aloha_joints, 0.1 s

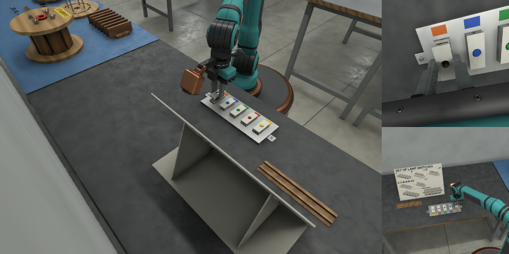R joints -35 -1 112 0 68 27, 523 330 48, 0 0 -100, -15 99 0, 26. Base. Camera 987 883 636, -35 -57 -74, -84 54 -1
[-0.619, -0.011, 1.962, 0.002, 1.187, 0.466, 0.23, 0.000, 0.000, 0.000]

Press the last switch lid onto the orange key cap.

[-0.621, -0.008, 1.970, 0.002, 1.177, 0.467, 0.06, 0.000, 0.000, 0.000]
